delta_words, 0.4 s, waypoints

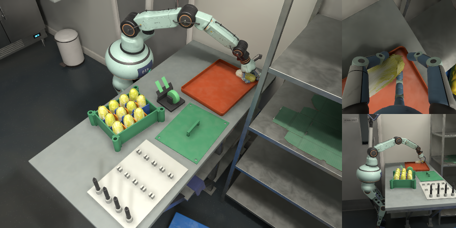R 527 1110 1318, 50 86 1, -17 11 -98, 49, tips 0 -34 147, 25 14 146, -30 19 147. Base. Camera 1152, 0 74 67, 100 -1 0

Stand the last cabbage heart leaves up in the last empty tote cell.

R left 13 up 27 away 7 tipnear 4 tipleft 10 close 15t500506499i500500500m504494499 B500500500
